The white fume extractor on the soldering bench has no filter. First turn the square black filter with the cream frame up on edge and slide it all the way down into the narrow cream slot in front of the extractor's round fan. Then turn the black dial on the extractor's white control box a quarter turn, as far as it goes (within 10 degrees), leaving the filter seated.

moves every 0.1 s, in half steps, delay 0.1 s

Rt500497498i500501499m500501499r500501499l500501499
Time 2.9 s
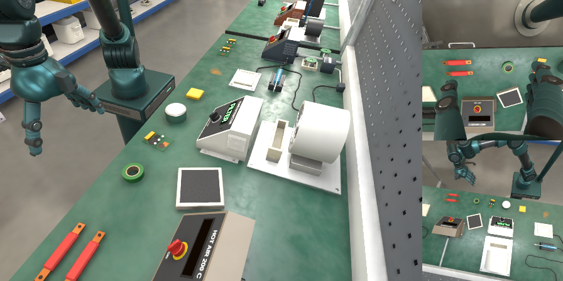C545 R428586344500600500532500595126t500424645i535574647m512574647r488574647l465574647

Rt500491495i500514493m500514493r500514493l500514493
Ri500515493m500515493r500515493l500515493
Ri500514492m500512494r500512494l500514492
Ri500514491m500507496r500507496l500514491
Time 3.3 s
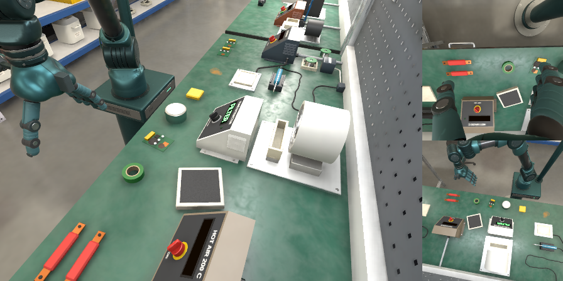C545 R428586344500600500532500595126t500418641i535587640m512587640r488587640l465587640

Ri500513491l500513491
Ri500511492l500511492
Ri500508494l500508494
hold
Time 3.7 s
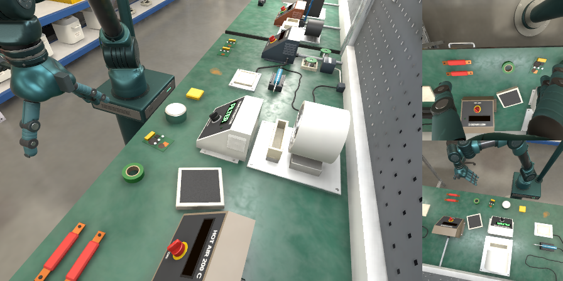C545 R428586344500600500532500595126t500415640i535601631m512590638r488590638l465601631

hold
R525506502
R554514506499498496500
R586524508496492490500
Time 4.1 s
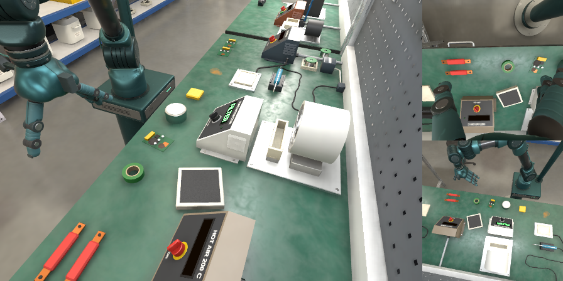C545 R433588344501600500531500595126t500415639i535603629m512590638r488590638l465603629

R607532511495486485500
R622544513496480476500
R626554512497476470500
R625564510497474466500
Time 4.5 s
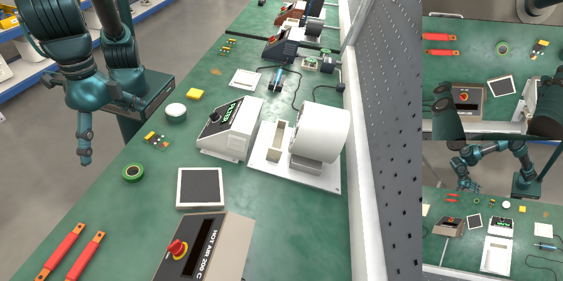C545 R457596346515599498519499598126t500415639i535603629m512590638r488590638l465603629

R619572507497472466500
R610588505497470466500
R599598500499472468500
R582606495500478476500
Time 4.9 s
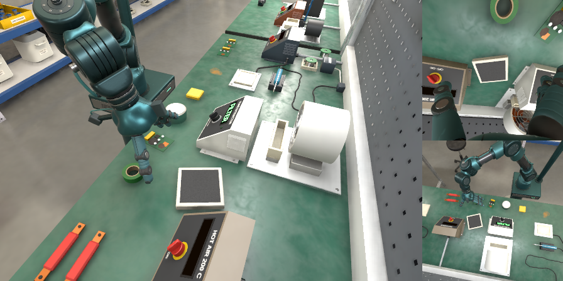C545 R480613348535593501499499600126t500415639i535603628m512590638r488590638l465603628

R561604490499486484500
R537590490
R519570491
R507536495500500498500
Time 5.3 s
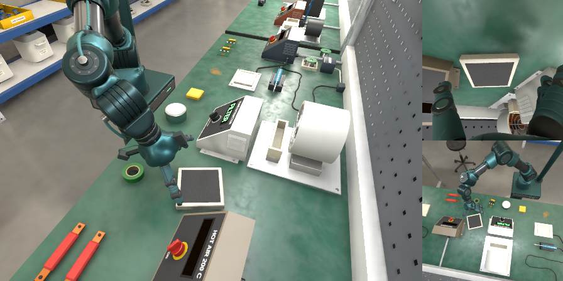C545 R489631346542591504493499600126t500415640i535603628m512590638r488590638l465603628

hold
hold
hold
R500514498
R500528498
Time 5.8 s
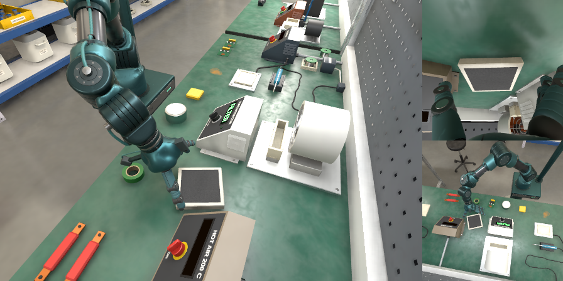C545 R489633346542591504493499600126t500415640i535603628m512590638r488590638l465603628

R500540498
R500538500
R500532500
R502528502t500503502
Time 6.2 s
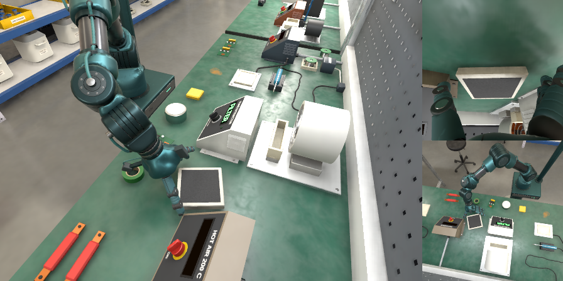C545 R489639345543590502494501600126t500413638i535603628m512590638r488590638l465603628

R502524502
hold
hold
Rt500503502
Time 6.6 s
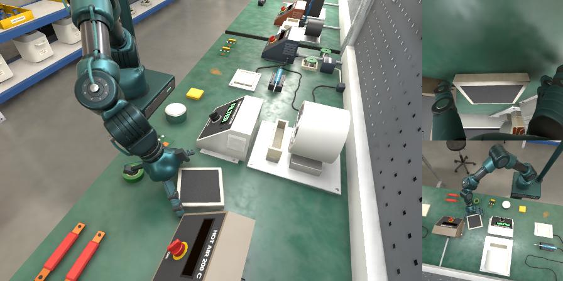C545 R489642345542591503494500600126t500415640i535603628m512590638r488590638l465603628

hold
Rm500499500r500499500
Rt500504502m500495503r500495503
R502500500t500506503m500490506r500490506
Rt500507503i500499501m500486507r500486507l500499500
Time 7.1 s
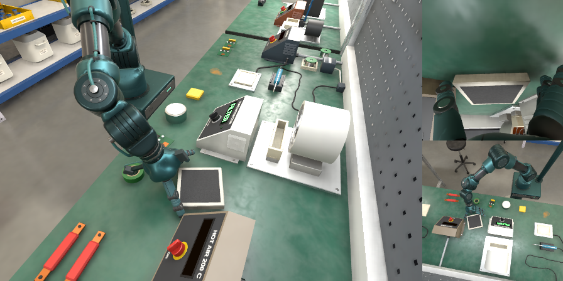C545 R489642345542591503494499600126t500417641i535603628m512588640r488588640l465603628

R502500500t500506503m500488506r500488506
hold
Rl500501500
Rl500500501
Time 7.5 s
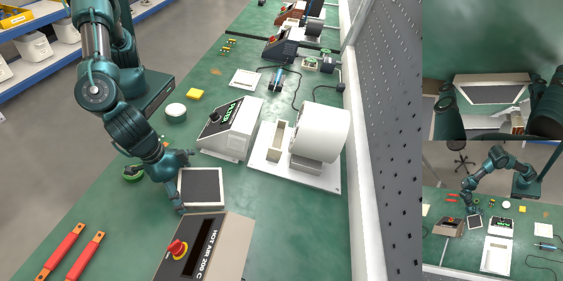C545 R489642345542591504493499600126t500422644i535603629m512575646r488575646l465602629

Rl500500501
Rm500495501r500496500
Rm500498500r500495500
Rm500499500
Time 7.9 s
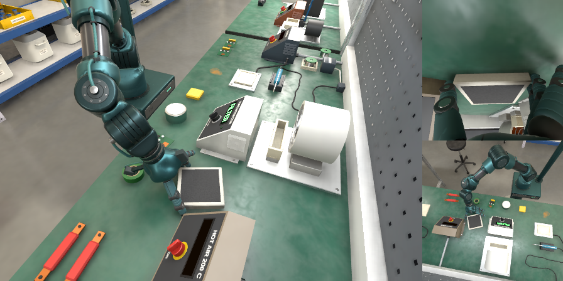C545 R489642345542591504493499600126t500423644i535602629m512574646r488572647l465602630

Rt500507503m500496502r500498502
Rt500518506i500497502m500487504r500489504l500498501
Rt500528508i500494505m500478506r500480506l500495504
R500492500t500529507i500494505m500476506r500476505l500493506
R500474500t500528507i500494505m500476506l500495504
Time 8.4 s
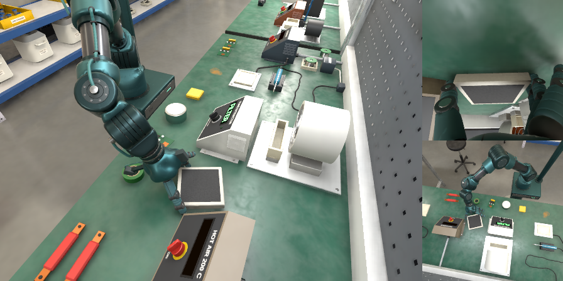C545 R489642345542591504493499600126t500426645i535599633m512572647r488571647l465596635

R500452500i500494505l500496503
R500434500i500493505
R500442500i500493505l500497502
R500466500
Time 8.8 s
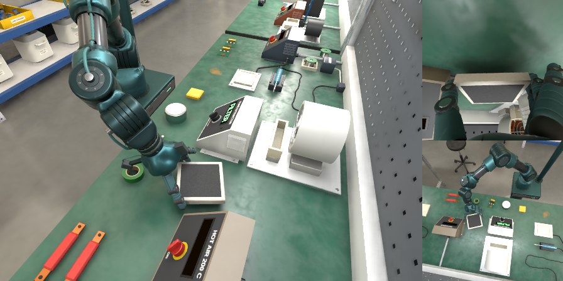C545 R489632345542591504493499600126t500426645i535591638m512572647r488571647l465591639

hold
Rl500499501
hold
R500496500
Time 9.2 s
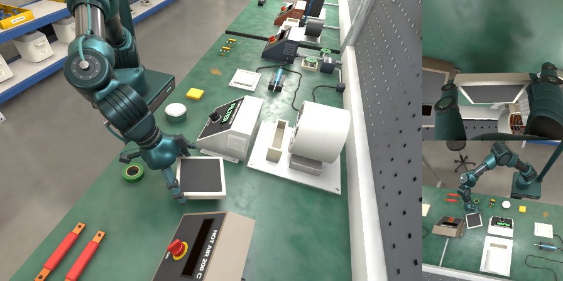C545 R489630346542591504493499600126t500426645i535588641m512571647r488570648l465589640

R504476501500502500500
R509450505502508498500
R520426513509524494500
R532414521517544491500
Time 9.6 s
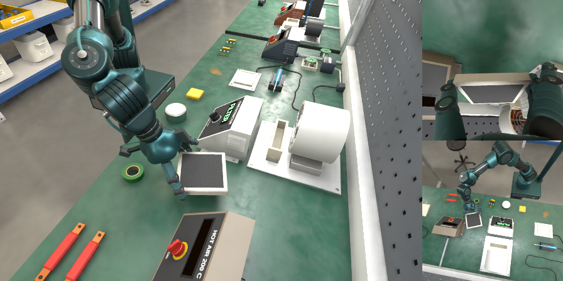C545 R491621347544590503500497600126t500426645i535588641m512571647r488570648l465587641

R541414528525560490500
R541426528528568487500
R539438528532570485500
R539444528534570482500
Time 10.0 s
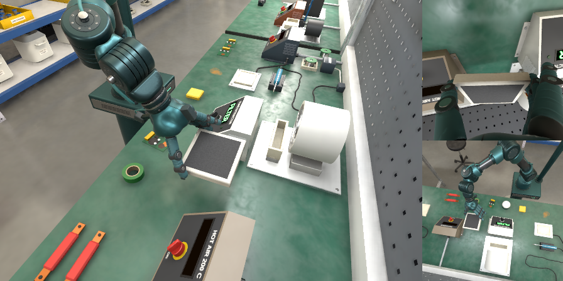C545 R499605352551586498543477587126t500426645i535588641m512571647r488570648l465587641

R541450528536568482500
R543448528538568482500
R543452530539566480500
R546454533539566480500
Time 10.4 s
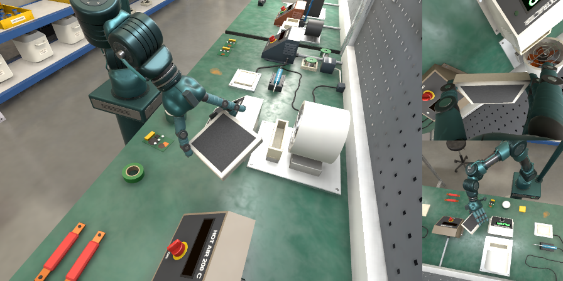C545 R508595358559580493572451549126t500426645i535588641m512571647r488570648l465587641

R548456533541564477500
R550454535543564477500
R549460531543562477500
R550462535545560475500
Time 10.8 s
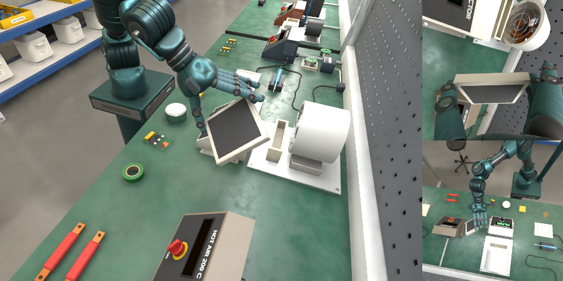C545 R518586365567573487574433497126t500426645i535588641m512571647r488570648l465587641

R552466534547558474500
R552466536548556472500
R552470534548554472500
R550474535550556472500
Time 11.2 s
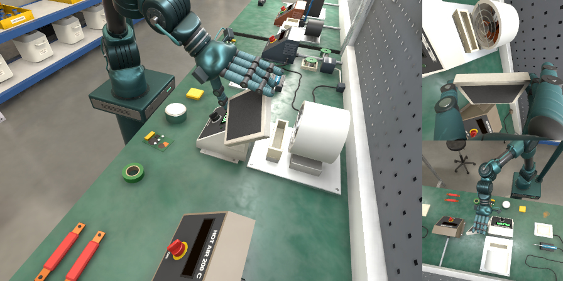C545 R529579372573566482549430448126t500426645i535588641m512571647r488570648l465587641

R552480534552554469500
R550484533552550469500
R547488531553548467500
R550492533553548467500
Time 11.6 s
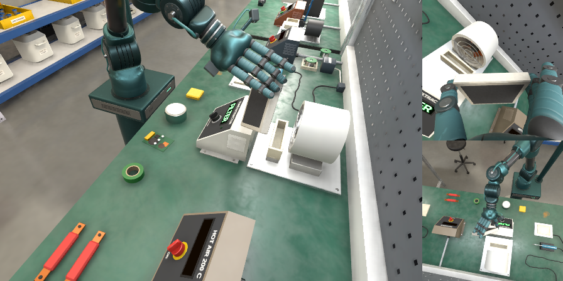C545 R539575378579557477511451414126t500426645i535588641m512571647r488570648l465587641

R554500534555548467500
R559510539555544467500
R565534540550536468500
R570560544540528473500
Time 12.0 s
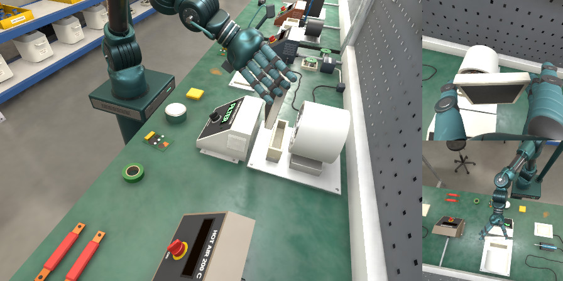C545 R551577386583548473475488404126t500426645i535588641m512571647r488570648l465587641

R558582533524518484500
R540586522
R520576509
R509558503
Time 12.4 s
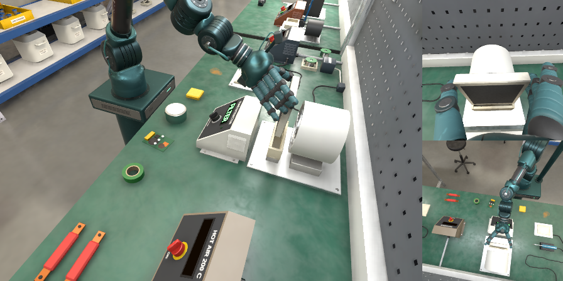C545 R560594391584545471467500406126t500426645i535588641m512571647r488570648l465587641

R502530500
R500512500
hold
hold
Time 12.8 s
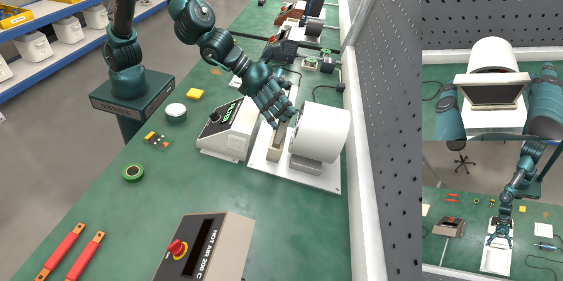C545 R560598391584545471467500406126t500426645i535588641m512571647r488570648l465587641

hold
R502506498t500527507m500477505r500476505
R504514497498502498500
R502520498
R500522500
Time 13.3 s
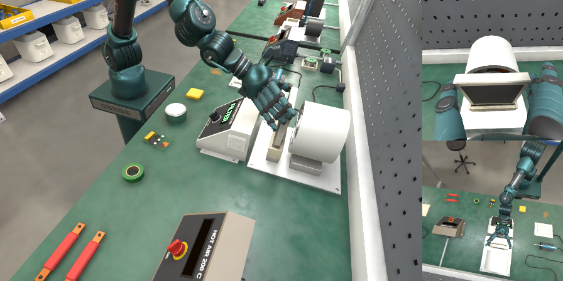C545 R561600390584544470466499406126t500426645i535588641m512571647r488570648l465587641

R500522500
R500526502
R500528502
R500530500
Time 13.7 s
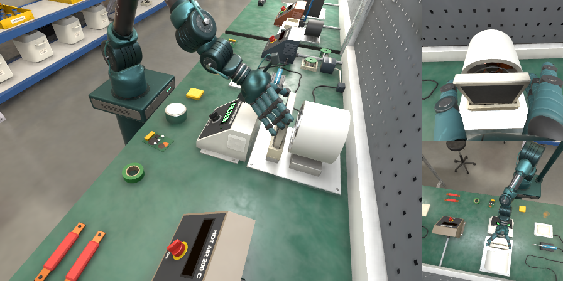C545 R561605391584544470466499406126t500426645i535588641m512571647r488570648l465587641

R500526500
R500520500
R500514500
R500510498
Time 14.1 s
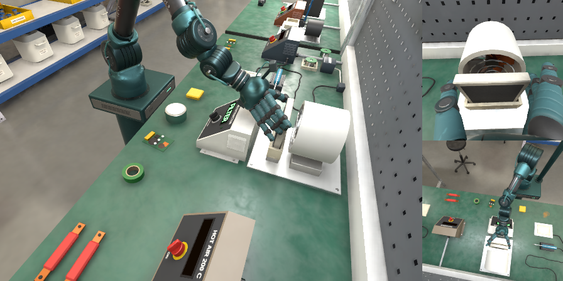C545 R561609391584544470466499406126t500426645i535588641m512571647r488570648l465587641

hold
hold
Rt500501500m500507498r500505499
Rt500488493m500515494r500513495
Rt500483489m500515493r500515493
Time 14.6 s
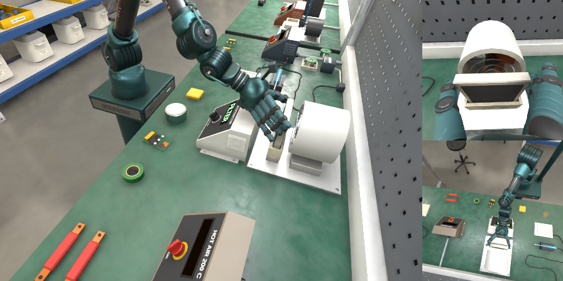C545 R561610390584544470466500406126t500424644i535588641m512577645r488575646l465587641

Rt500483488m500514492r500514492
Rt500488493m500513492r500513492
Rt500495498m500507496r500508496
hold
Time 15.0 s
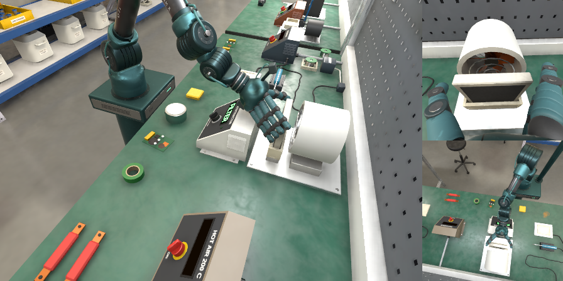C545 R561610390584544470466500406126t500409635i535588641m512593637r488591637l465587641

Rr500501499
hold
Rt500501501
hold
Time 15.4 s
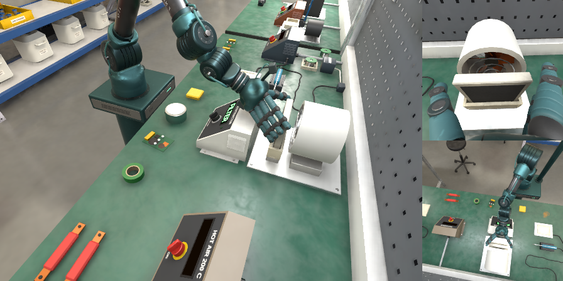C545 R561610390584544470466499406126t500410636i535588641m512593637r488592637l465587641

hold
R479478509t500518508i500515488m500477510r500479510l500515488
R452458518t500521508m500474510r500475510
R423448526496498503500t500522507m500475507r500475508
R408460531493494509500t500517503m500484502r500483502
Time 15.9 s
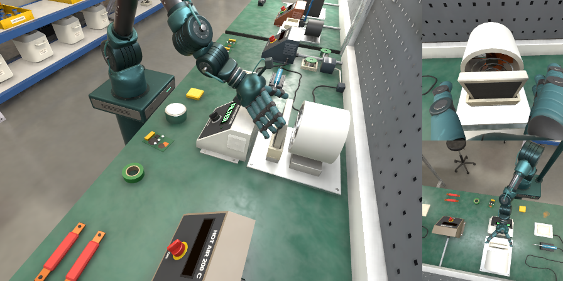C545 R554605393584544469466499406126t500424642i535599632m512572646r488573645l465596635

R398474535485488521500t500512501m500488500r500487500
R398492535478480530500t500509500m500489500r500489500
R400508534473474537500t500505500m500489500r500489500
R404520532472470539500t500505500m500488500r500489500
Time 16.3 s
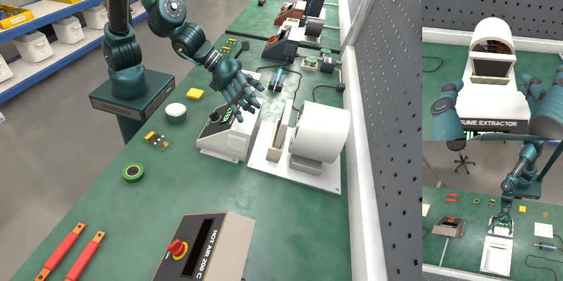C545 R534601399580553472477483404100t500437644i535602629m512556646r488556646l465598633

R410530531472470539500t500505500m500488500r500488500
R409536529474468541500t500507499m500488500r500489500
R419542527476466540500t500509499m500489500r500488500
R429548524479466536500t500511499m500488500r500488500
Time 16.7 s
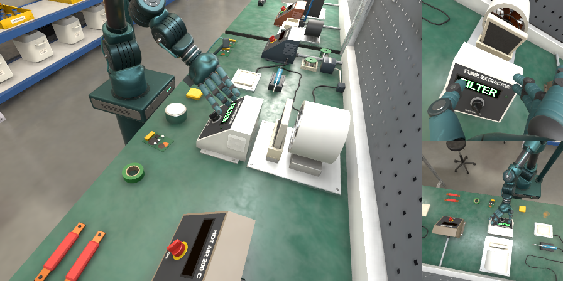C545 R515607406569568476505462408082t500442645i535603629m512542646r488542646l465599633

R442558519484472529500t500512500m500488500r500488500
R458562513489480520500t500512500m500488500r500488500
R481558507494488513500t500512500m500488500r500488500
R500544500t500511500m500488500r500488500
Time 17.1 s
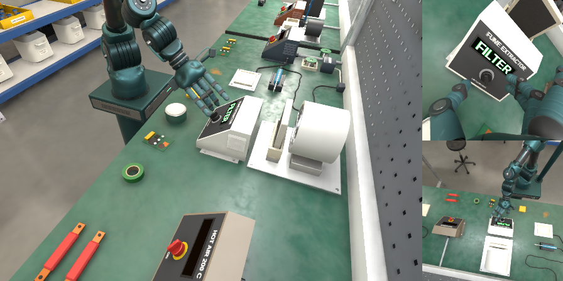C545 R504619409561577480528455415057t500453644i535603629m512528647r488528646l465599633

R512528496t500511500m500490500r500490500
R512520496t500512500m500495500r500495500
R510512496t500512500m500496500r500496500
R508508497t500512500m500498500r500498500
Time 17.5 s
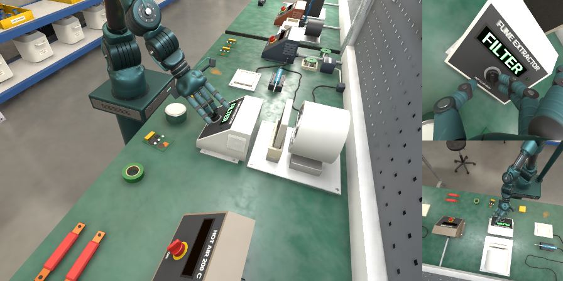C545 R506624409560578480530455416035t500465644i535603629m512518647r488518647l465599633

R504504497t500512500
Rt500512500
Rt500503499i500499501m500497499r500497499
Rt500509497i500496504m500491497r500491497l500501499
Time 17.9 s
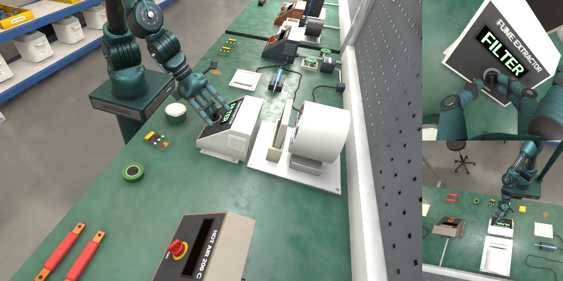C545 R507625408560578480530455416021t500476645i535603629m512516647r488516646l465599633

Rt500502500i500501500m500501500r500501500l500504496
Rt500504501i500501499m500499501r500499501l500504496
Rm500499502r500499502
R500500500502502500500t500504501
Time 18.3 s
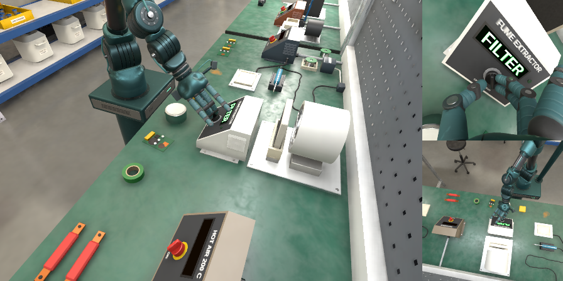C545 R507625408560578480530455416015t500480644i535601631m512513646r488513646l465598633

Rt500505500m500495500r500495500
R500500500502504498500t500506500m500494500r500494500
R500500500504506497500t500506500m500494500r500499500
R500500502514516496500t500505500m500500499
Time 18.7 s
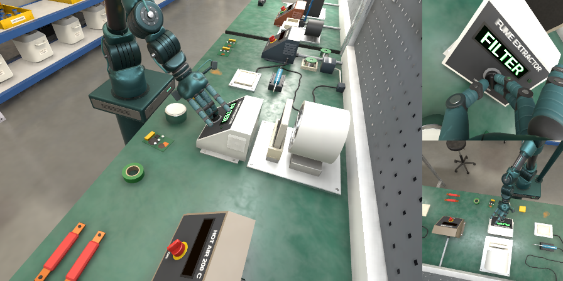C545 R507625408560577480527456414007t500485645i535600632m512509647r488510648l465598633

R500502502527534492500t500502500m500497499r500497499
R500502500542554485500t500506497i500501499m500492497r500490497l500503497
R500502500554570481500t500511494i500498502m500488495r500485494l500499500
R500502500560578480500t500514493i500495504m500487494r500483493l500497503
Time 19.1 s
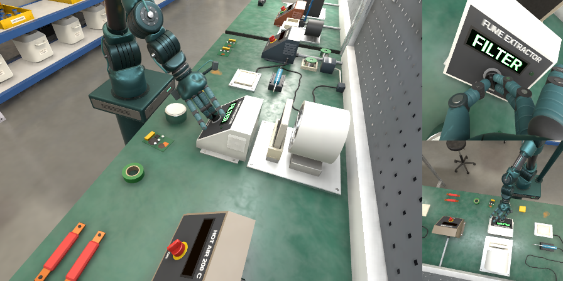C545 R507625408560577480499476403004t500487645i535599632m512508647r488510648l465597634

R500500502562580480500i500493505r500485493l500496503
R500500502562578480500i500493505l500496503
R500500502558576481500i500493505r500486494l500496503
R500500502554570481500i500493504l500496503
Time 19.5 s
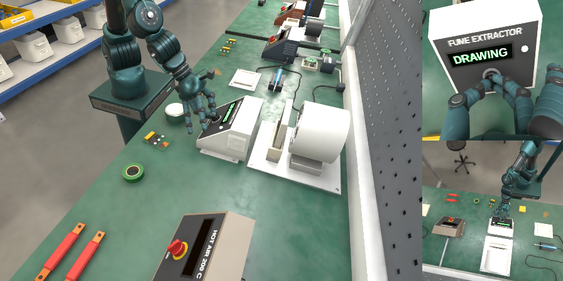C545 R506625408559578480447519417003t500487644i535592638m512507647r488509647l465592638

R500500502546560483500
R500500502534546486500i500496502
R500500500525532492500i500494503
R502498500515518495500
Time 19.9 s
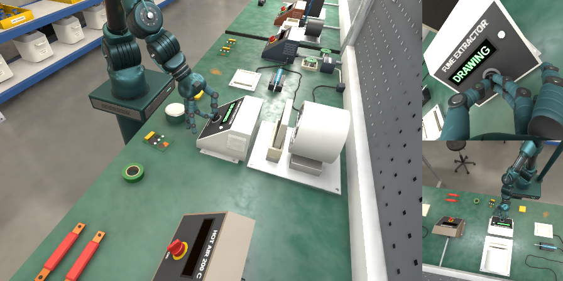C545 R506626408560578480424546453003t500487644i535585642m512507647r488508647l465589640

hold
Ri500496502
hold
hold
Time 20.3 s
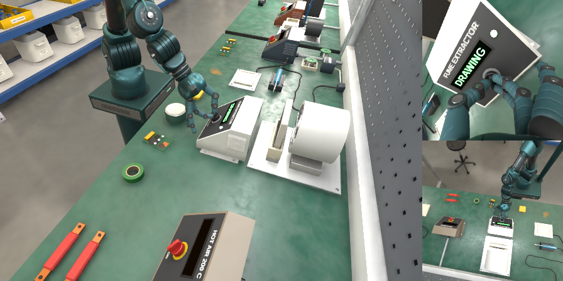C545 R506626408559578480423549459003t500487644i535580644m512507647r488509647l465589640

hold
hold
hold
hold
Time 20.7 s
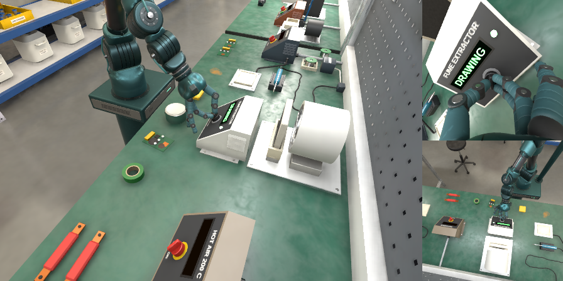C545 R506626408559578480423549459003t500487644i535578645m512507647r488509647l465589640

hold
hold
hold
hold
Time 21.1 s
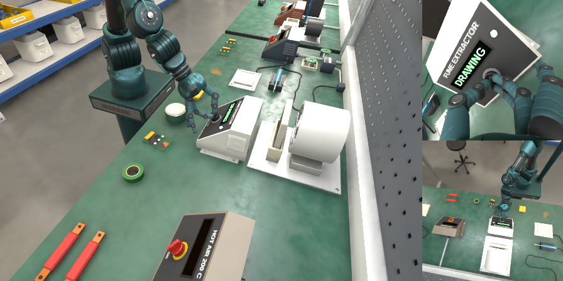C545 R506626408559578480423549459003t500487644i535578645m512507647r488509647l465589640

hold
Ri500499500m500489496r500485493
hold
hold
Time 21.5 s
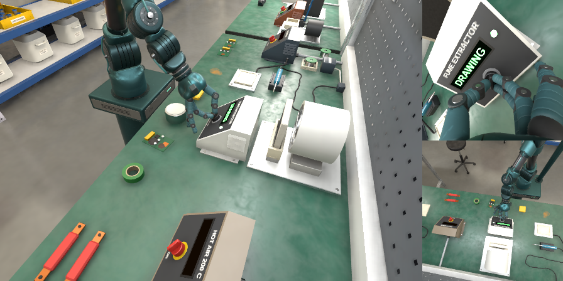C545 R506626408559578480423549459003t500487644i535578645m512507647r488509647l465589640

hold
hold
R500498500498498500500t500512495m500490496r500486494
R500498500496496501500t500506497m500495498r500494497
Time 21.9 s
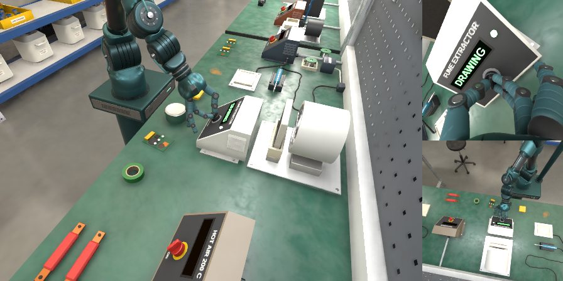C545 R506625408559578480423549459003t500487644i535577645m512507647r488509647l465589640

R500498500496494501500t500499500m500500499r500501500
R500498500496494501500m500501500
R500498500496496501500t500499500
R498496502496496501500t500499500m500500499r500501500
